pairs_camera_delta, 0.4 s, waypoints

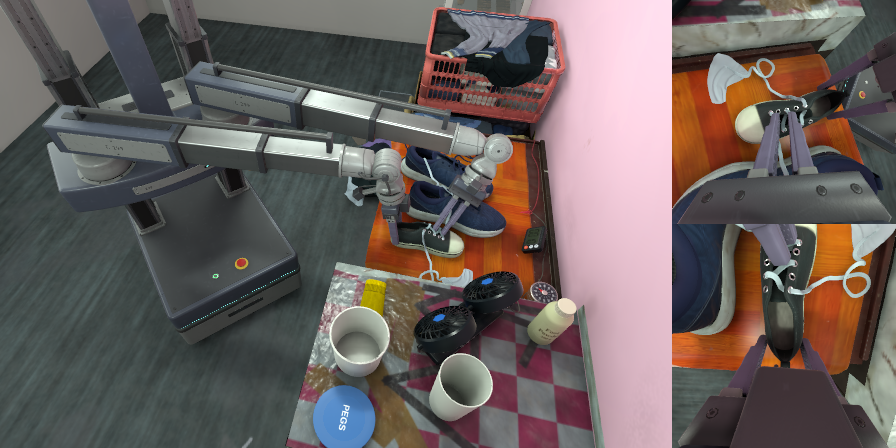R 165 21 1088, 21 64 74, -25 77 -59, 49. L 273 10 1051, -44 78 45, -86 -51 5, 12. Camera 912, -1 -61 -80

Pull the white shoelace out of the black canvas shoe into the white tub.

R: position x=-2 y=+0 z=+0 rotation rx=+0.4 ry=+0.0 rz=+0.3 grip=-10 | L: position x=-1 y=+5 z=+5 rotation rx=+1.8 ry=+1.7 rz=-1.3
